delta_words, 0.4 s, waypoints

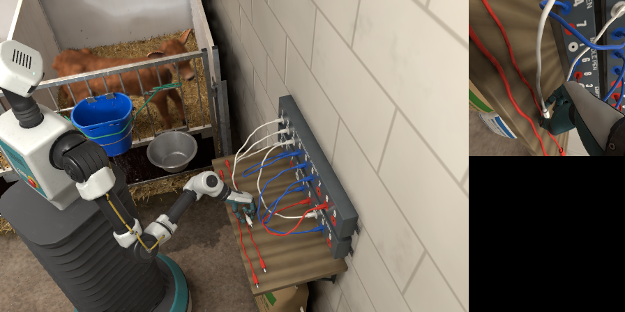R -25 1333 901, 22 86 -47, 90 -1 43, 10, tips 15 29 124, 15 65 126, 6 44 75, -9 40 66, -21 39 60. Base. Camera 1350, -4 74 67, 100 5 0

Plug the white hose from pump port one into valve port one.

R right 0 tipaway 0 close 8t500505500i500494500m500500500r500500500l500500500 B500500500
